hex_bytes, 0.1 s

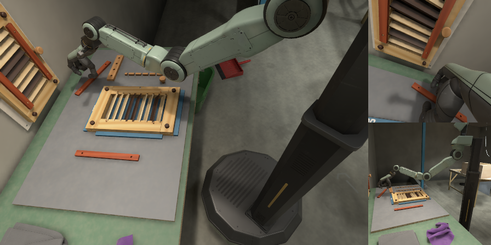R -514 650 756, -8 99 -15, -93 -2 38, 26, tips 22 24 130, 22 85 131, 8 53 89, -13 49 80. Base. Camera 746, -8 81 58, 100 10 0

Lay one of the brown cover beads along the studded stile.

7608808397FE81884FCD58008008007F77E780A800800800800800800800800800
